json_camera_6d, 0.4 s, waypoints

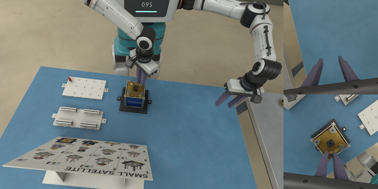R -5 -63 747, -8 51 86, -65 -68 34, 16. L 399 46 728, -8 51 86, -99 -11 -3, 52. Base. Camera 1603, 8 -51 -86
{"right": {"position": [-0.005, -0.063, 0.747], "rotation": [-0.758, 0.526, -0.386, -0.648, -0.680, 0.343], "gripper": 0.016}, "left": {"position": [0.399, 0.046, 0.728], "rotation": [-0.083, 0.856, -0.511, -0.993, -0.112, -0.027], "gripper": 0.052}, "base": [0.000, 0.000, 0.000]}

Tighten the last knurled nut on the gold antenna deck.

{"right": {"position": [-0.005, -0.063, 0.747], "rotation": [-0.812, 0.465, -0.353, -0.578, -0.725, 0.376], "gripper": 0.031}, "left": {"position": [0.399, 0.046, 0.728], "rotation": [-0.083, 0.855, -0.511, -0.993, -0.112, -0.027], "gripper": 0.052}, "base": [0.000, 0.000, 0.000]}
